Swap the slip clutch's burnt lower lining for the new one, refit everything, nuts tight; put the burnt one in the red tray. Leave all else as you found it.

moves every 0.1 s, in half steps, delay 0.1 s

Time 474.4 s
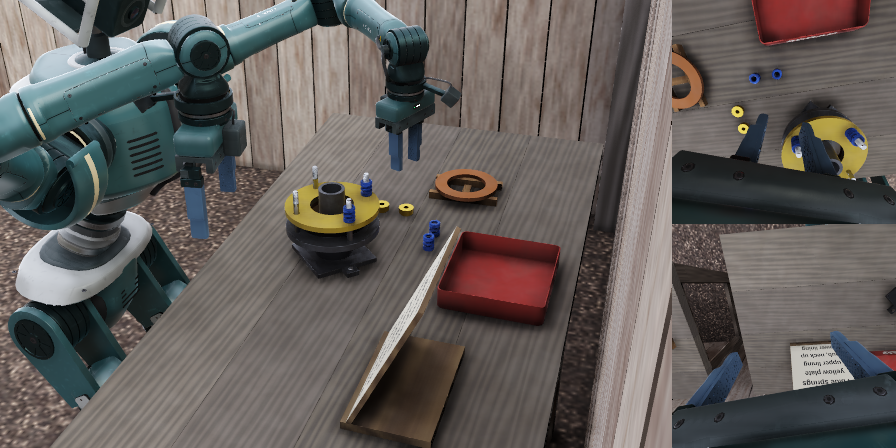C531 R458642495500600500517500599110e391608472 L523682604500600500433500425040e494627673

L416534512
L453568505
L482578502
L497562501e506518499
L500538500
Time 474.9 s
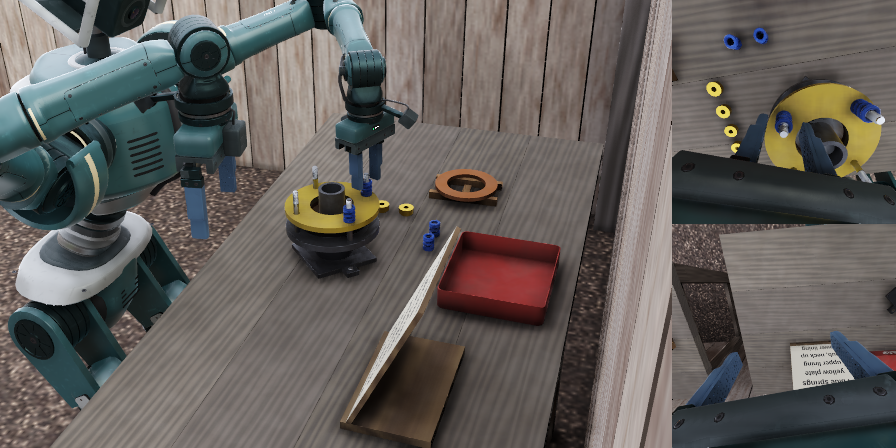C531 R458642495500600500517500599110e390609472 L508696607500600500433500425040e492631680

L500516500
hold
L500500500
hold
L500500500500500500460
hold
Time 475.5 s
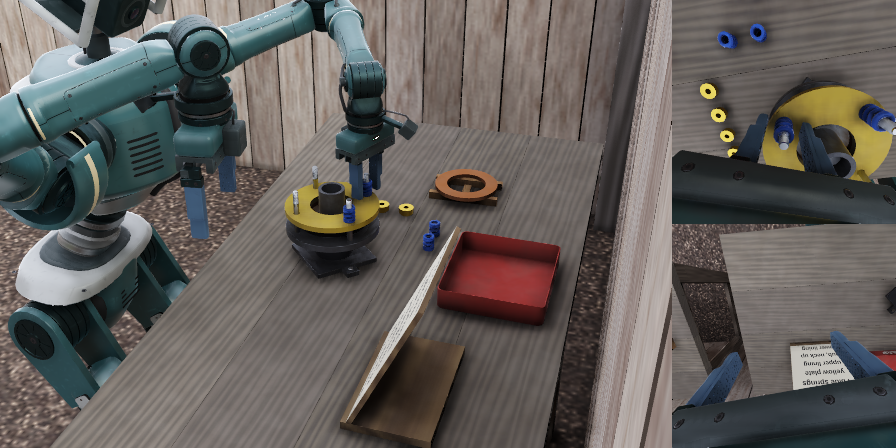C531 R458642495500600500517500599110e390608472 L508698607500600500433500425040e492632680

hold
hold
hold
hold
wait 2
L500482500
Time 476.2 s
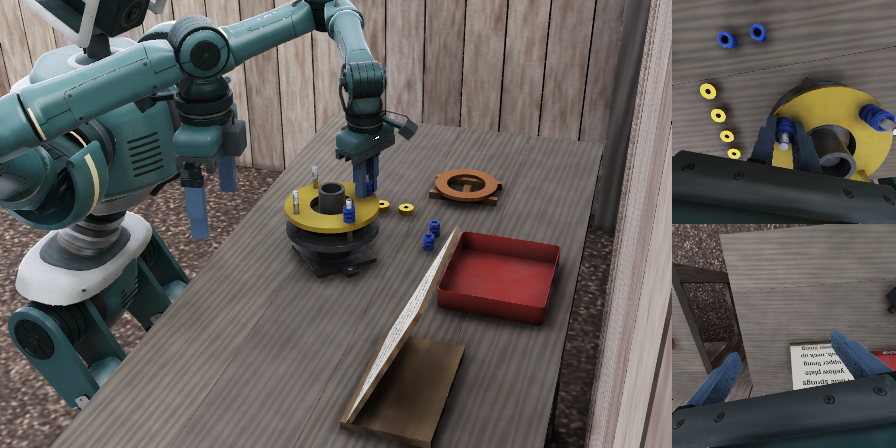C531 R458642495500600500517500599110e390608472 L508698607500600500433500425020e492632680

L500462500
L500436500
L505424496
L528434480
L555456464
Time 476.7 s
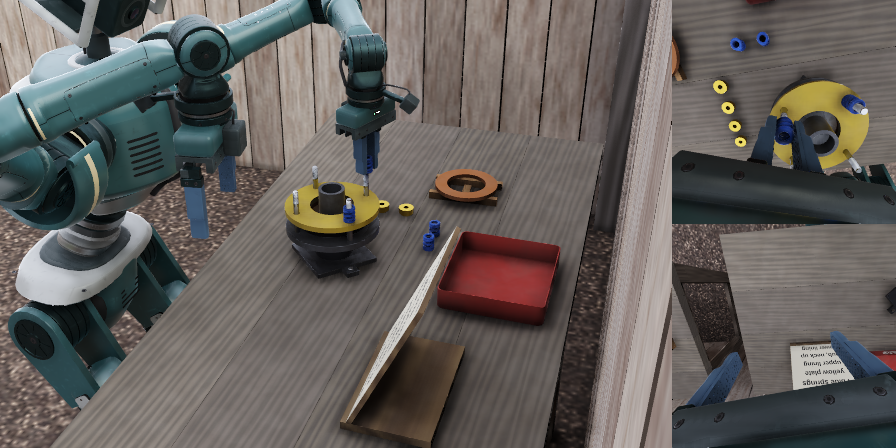C531 R458641495500600500517500599110e390608472 L509684606500600500434500425020e490628680

L572480452
L579500449e525496430
L574524453e522506433
L564546461
L545574472
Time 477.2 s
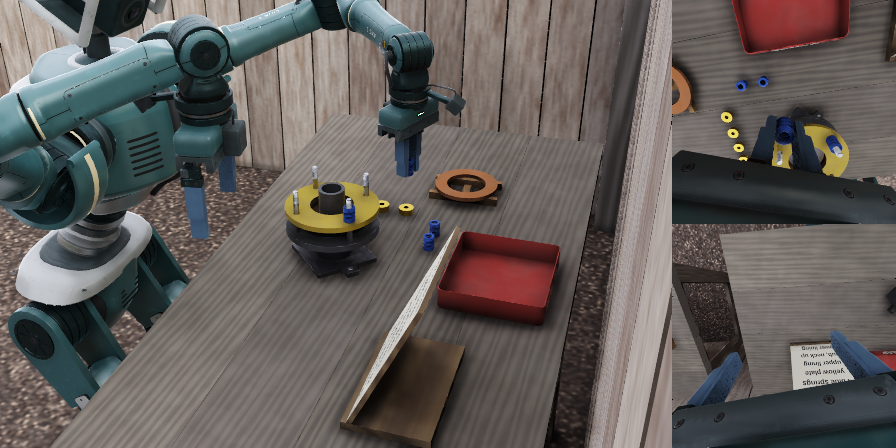C531 R458642495500600500517500599110e390608472 L528683594499600500433499425020e496626664

L524590485
L509598494
L503596499
L500594500
L500590500
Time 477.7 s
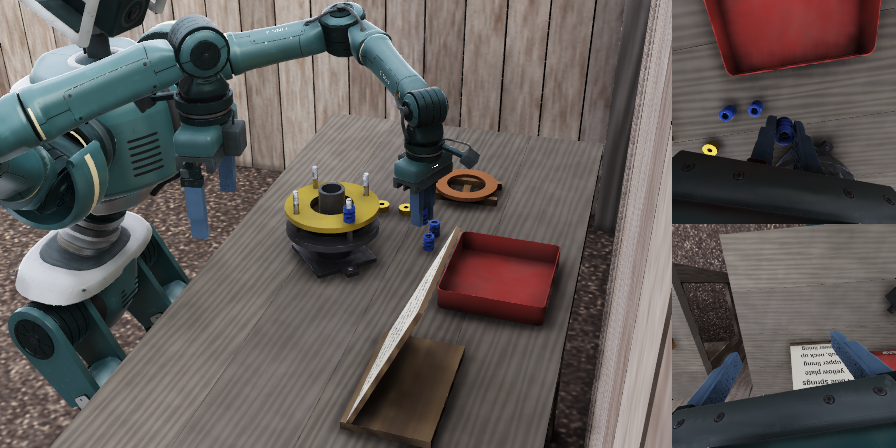C531 R458642495500600500517500599110e390608472 L532709591500600500433500425020e500639657

L500574500
L500552500
L500526500
L499510502
hold
